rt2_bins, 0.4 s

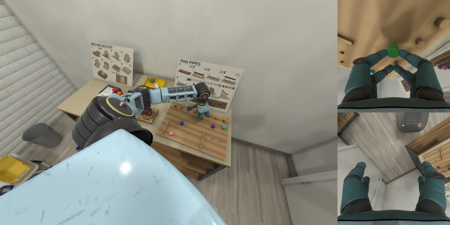R 365 -264 406, 0 0 -100, 0 100 0, 112, tips 19 -66 131, 19 66 131, -19 66 131, -19 -66 131. L 542 268 61, 23 -12 -97, 46 89 1, 20, tips 18 17 131, 19 -19 131, -19 -7 127, -19 7 127. Base. Head 52 53. Camera 100 58 659, 37 48 -80, 79 -61 0

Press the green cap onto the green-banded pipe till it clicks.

0 128 128 128 128 128 128 0 128 128 128 128 128 128 128 128 128 128 128 128 73 184 159 128 129 105 244 128 128 128 128 128 128 128 128 128 128 128 128 128 128 128 128 128
